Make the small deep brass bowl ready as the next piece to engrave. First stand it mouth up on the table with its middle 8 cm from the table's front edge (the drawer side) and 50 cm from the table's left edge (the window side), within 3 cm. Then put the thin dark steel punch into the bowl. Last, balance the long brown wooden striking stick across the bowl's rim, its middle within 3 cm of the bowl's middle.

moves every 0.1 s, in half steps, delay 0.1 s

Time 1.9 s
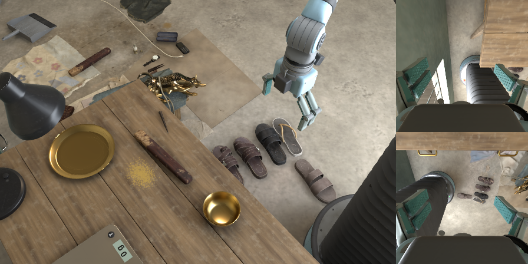C554 R556691406500600500437500578120e589603446 L606713261500600500437500578120e650674298

hold
L509500492500498500500
L521500477499494498500
L532500465498492497500
L538498459496490498500
L534498461496490498500
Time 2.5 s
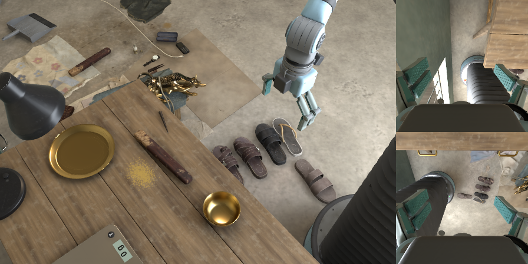C554 R556691406500600500437500578120e589603446 L609713258501600499435501576120e652674295

L528498470496492498500
L518498484
L507500493499498498500
L500500500
hold
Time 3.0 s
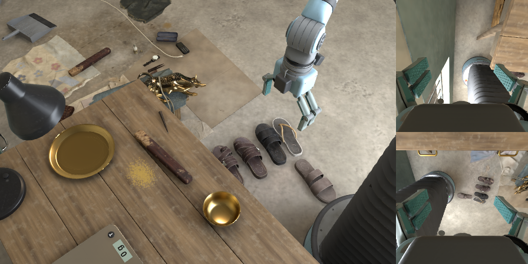C554 R556691406500600500437500578120e589603446 L615713251503600497431504572120e655674292

hold
R500498500
R496496505498500501500
R486494511496498505500
R474490519494496509500
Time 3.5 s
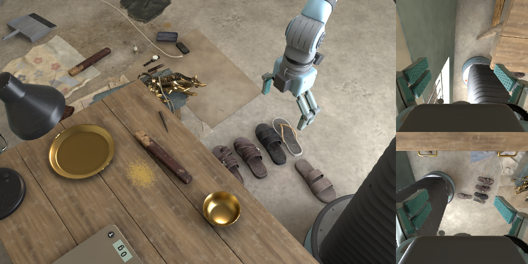C554 R556691406499600499437500578120e589603447 L615713251503600497430504572120e655674292

R465488527493496512500
R457488533493496514500
R447488539490496518500
R440492544490496521500
R435498547490498521500
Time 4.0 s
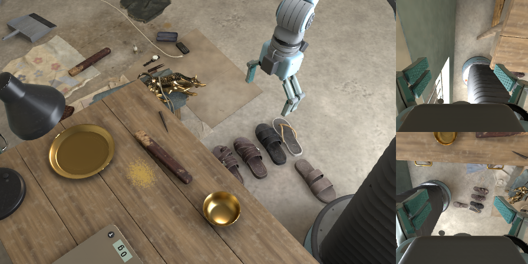C554 R545688414488599490434500575120e589613462 L615713251503600498430504572120e655674292

R431506547491502523500
R430516543490504525500
R429526534490506525500
R431536519493510522500e484640508
R436542501493512519500e479630478
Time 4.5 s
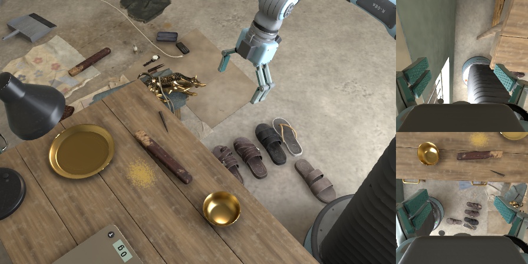C554 R527692424469593479436496576120e588645477 L615713251503600497430504572120e655674292

R441546479494514516500
R449548454493512512500
R455544431494512509500
R467536412494510506500
R479524394495508503500
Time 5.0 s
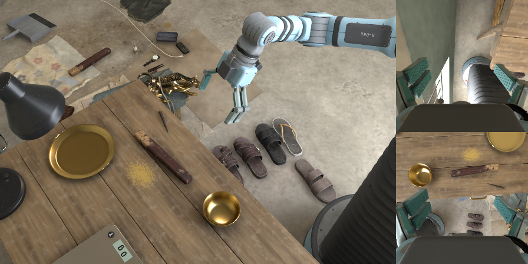C554 R513703415459588476444496583120e581678463 L615713251503600497430504572120e655674292

R491510384497506499500
R502498382498502497500
R512488380498500497500 L502500499
R519480390499498498500
R524474401501498497500
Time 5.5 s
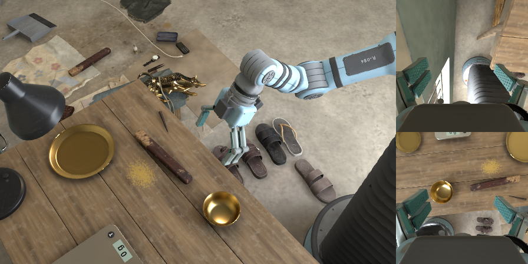C554 R512705388461589475446500584120e575690429 L615713251503600497430504572120e655674292

R524472420501496497500
R522476435
R519480452
R513488472499498498500
R505494490
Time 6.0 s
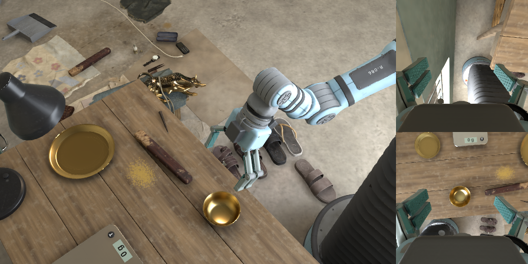C554 R519698368463589475444500583120e576688407 L615713251503600497430504572120e655674292

hold
hold
R500502500 L500502500
R500508500e500508500 L500508500e500508500
R500520500e500520500 L500520500e500520500
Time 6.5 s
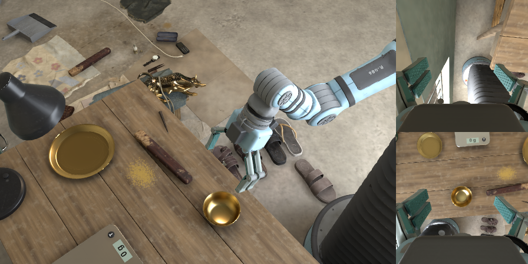C554 R519698367464590475444501583120e576688406 L615713251503600497430504572120e655674292

R500532500e500534500 L500532500e500534500
R500542500e500544500 L500542500e500544500
R500550500e503550501 L500550500e502550499
R500556500e504554502 L500556500e503552501
R500552500e503550501 L500552500e503548501
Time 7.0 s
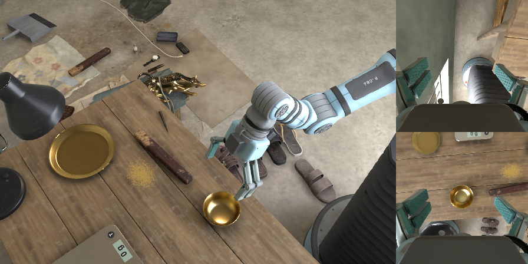C554 R519709367464590475444501583120e576697406 L615724251503600497430504572120e655683292

R500546500e501546502 L501546502e500546500
R501538502e500540500 L500538500e500542500
R501540502e500542500 L500540500e500542500
R500542500e500542500 L500542500e500542500
R500546500e502544499 L500546500e502546499
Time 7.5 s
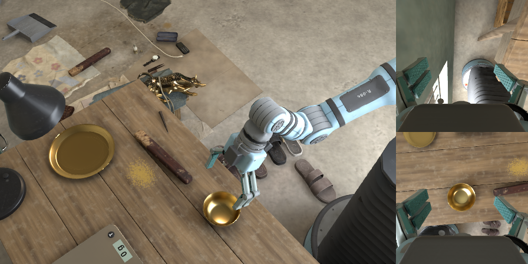C554 R519721367463590475444501583120e576709406 L615736251503600497430504572120e655694292

R500542500e500544500 L500544500e500544500
R500542500e499544498 L500542500e500544500
R500542500e499544498 L500542500e500546500
R500546500e502548499 L501546502e502548499
R500544500e500546500 L500544500e502546499
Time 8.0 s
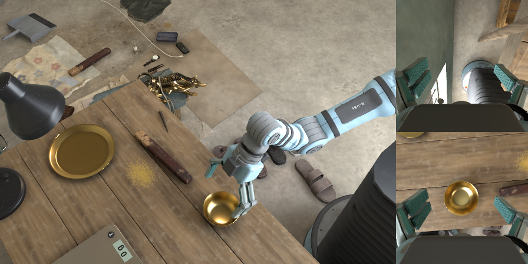C554 R519732367464590475444501583120e576720406 L615748251503600497430504572120e655706292

R501546502e500546500 L500546500e500546500
R501542502e499544498 L500542500e500544500
R500534500e498540497 L500534500e499540498
R500520500e498524497 L500520500e499526498
hold
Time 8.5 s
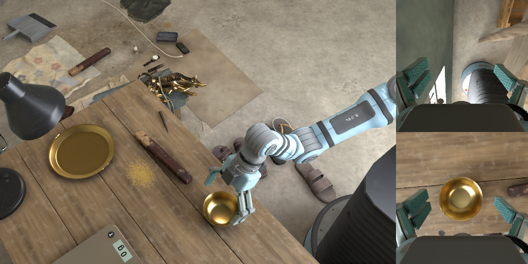C554 R519743367463590475444501583120e576732406 L615758251503600497430504572120e655718292

hold
hold
hold
hold
R501522497
R499542496502500499500
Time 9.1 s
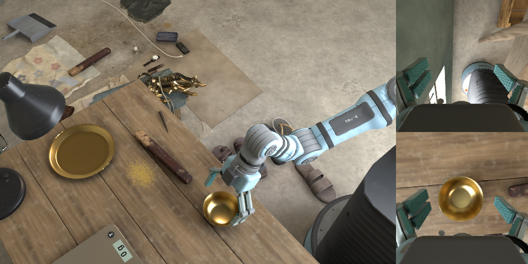C554 R519743367464590475444501583120e576733406 L615758251503600497430504572120e655719292

R499548496
R498538497
R499522498
hold
hold
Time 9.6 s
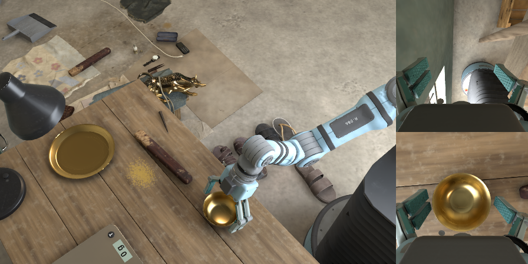C554 R518752366464590475444500583120e578738407 L615759251503600497430504572120e655719292

R501498502501500502469
hold
hold
hold
hold
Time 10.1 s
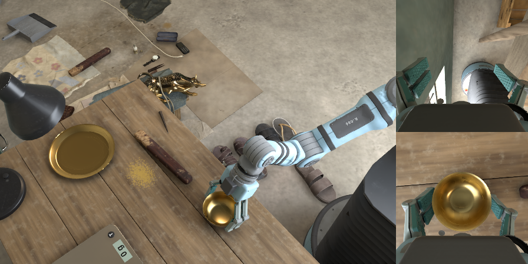C554 R519752366463590476444499583099e579738407 L615759251503600497430504572120e655719292

hold
R500498500
R500486500
R501472502
R502468506
R501472509
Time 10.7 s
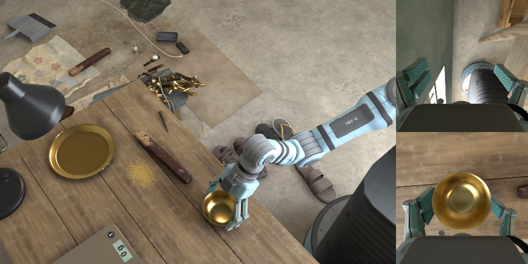C554 R519750366463590476444499583099e578737406 L615759251503600497430504572120e655719292

R499484506
hold
hold
hold
R500498526500506500500
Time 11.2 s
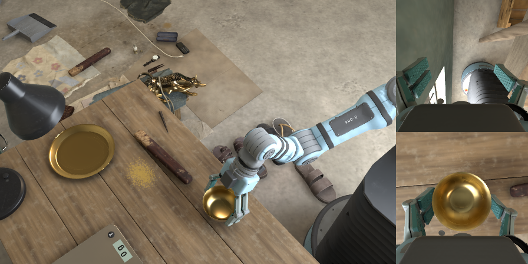C554 R518746368463590476444499583099e577735407 L615759251503600497430504572120e655719292

R498500552499510498500
R495510563499512498500
R495520558500512500500 L501498502
R498526537500508500500
R500526514500504500521
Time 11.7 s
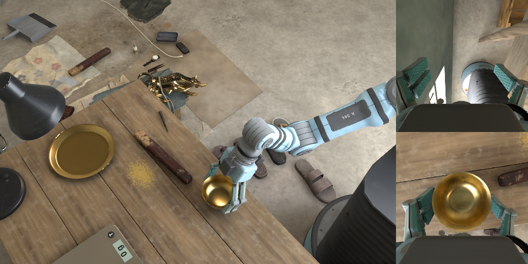C554 R518748377462590477450500586099e576737417 L615759251503600497430504572120e655719292

R501516502
hold
hold
hold
hold
R499476503
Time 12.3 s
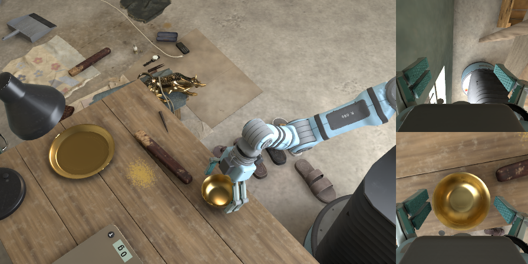C554 R517752380461590478452500588120e577739420 L615759251503600497430504572120e655719292

R494454509500506500500
R480454535499522498500
R464474562496538498500
R450490585494550499500
R445502595493558500500
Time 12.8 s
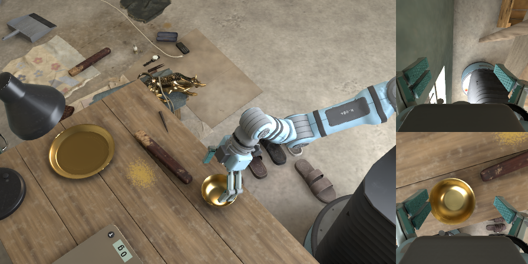C554 R513744387460590483465502594120e573733421 L615759251503600497430504572120e655719292

R444506601492560503500
R444508601492562505500
R443508599491560508500
R443508599490560511460
R442506602490560514460
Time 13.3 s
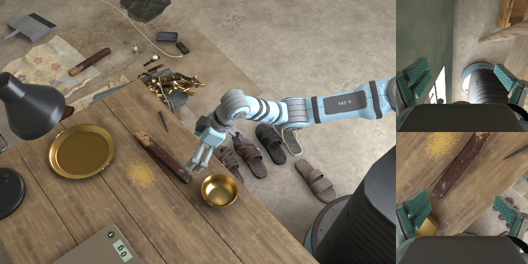C554 R499746412454589498517510598120e571728432 L615759251503600497430504572120e655719292

R442506602491560515460
R443506599490558518460
R445506598489556519460
R447504591490552521475
R454504583490548521500
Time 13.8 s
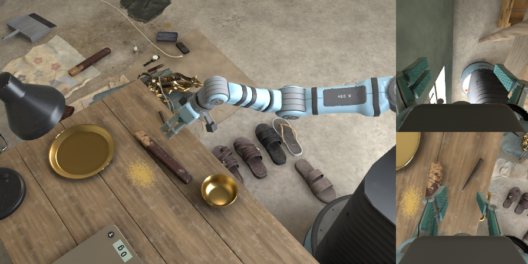C554 R484748437448584515561524575052e569721437 L615759251503600497430504572120e655719292

R464502562492536517500
R476500540496524512500
R487500520498512508500
hold
hold
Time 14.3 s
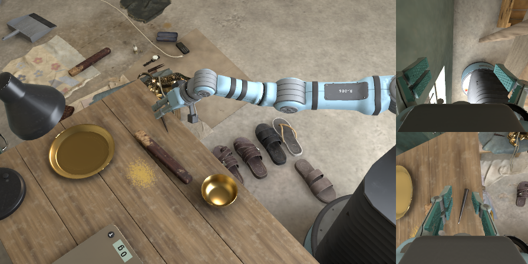C554 R476749452444580524576537553040e567713436 L615759251503600497430504572120e655719292

hold
R498502501
R498506501501498502500
R498508501
R498510501503498501500
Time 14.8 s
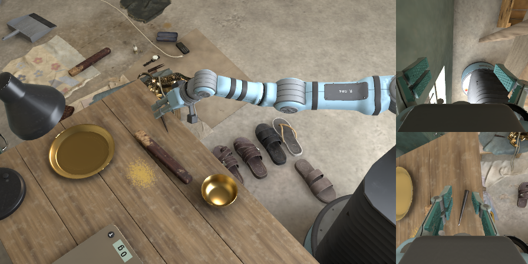C554 R475750452443579524575538554040e567714436 L615759251503600497430504572120e655719292

R498510501
R498510501
R500510500
R500510500
R500510500
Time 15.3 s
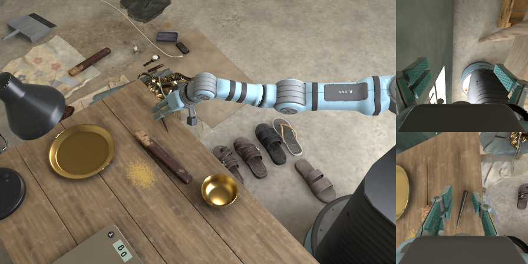C554 R475752452443578525575537555040e567715436 L615759251503600497430504572120e655719292

R500500500
hold
hold
hold
hold
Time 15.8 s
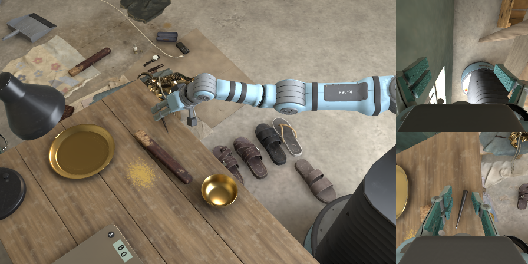C554 R475753452443578525575537555040e567715436 L615759251503600497430504572120e655719292

hold
R502504499500500500488
R502510499500500500477
R500512500
R498508501500500500485
hold
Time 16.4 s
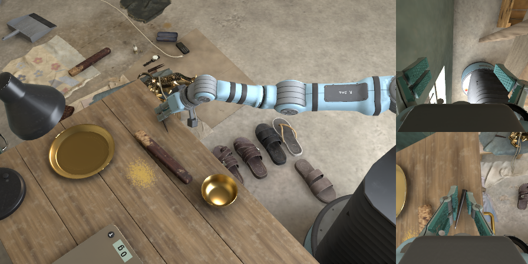C554 R475754452443578525575537555015e567715436 L615759251503600497430504572120e655719292

R497504499
hold
hold
R500500500
R500498500
hold
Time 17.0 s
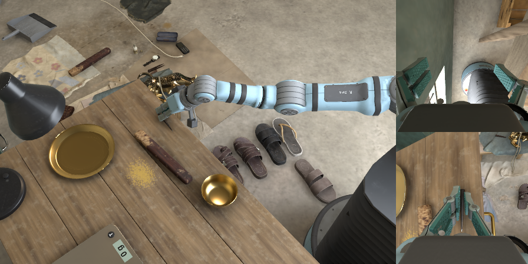C554 R475754452443578525575537555007e567715436 L615759251503600497430504572120e655719292

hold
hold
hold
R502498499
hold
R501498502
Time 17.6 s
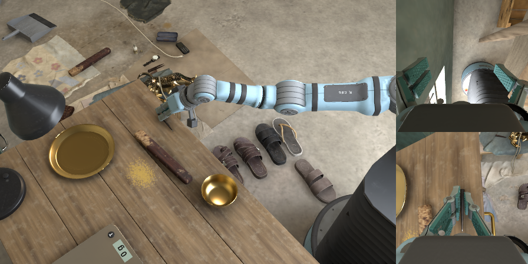C554 R475754452443578525575537555007e567715436 L615759251503600497430504572120e655719292

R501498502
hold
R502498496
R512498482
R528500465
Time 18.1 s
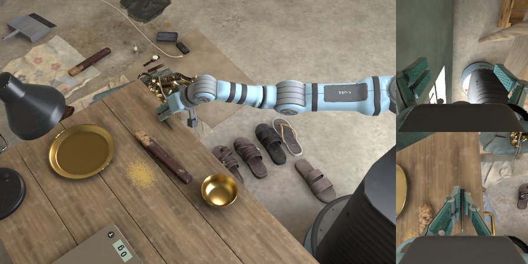C554 R475754452443578525575537555007e568716436 L615759251503600497430504572120e655719292

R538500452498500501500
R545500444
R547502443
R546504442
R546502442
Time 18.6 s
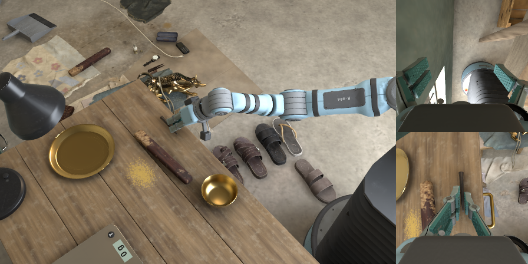C554 R484753440442577525574538555008e573729440 L615759251503600497430504572120e655719292

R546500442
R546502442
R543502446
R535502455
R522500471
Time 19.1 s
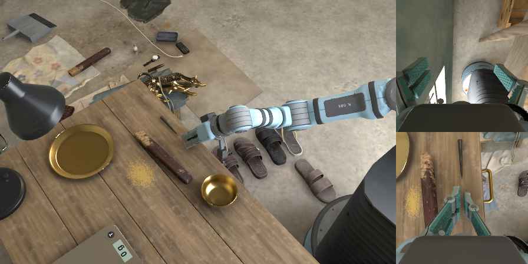C554 R497754424442578525574538555006e577737437 L615759251503600497430504572120e655719292

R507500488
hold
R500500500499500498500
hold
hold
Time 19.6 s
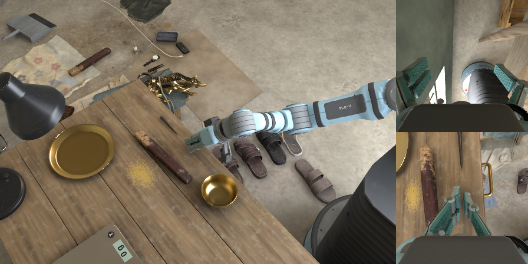C554 R499754422443578524575538554006e577738434 L615759251503600497430504572120e655719292

R496480505
R490462514499498498500
R472466535499492496500
R455482556497488492526
R445496569496486491500
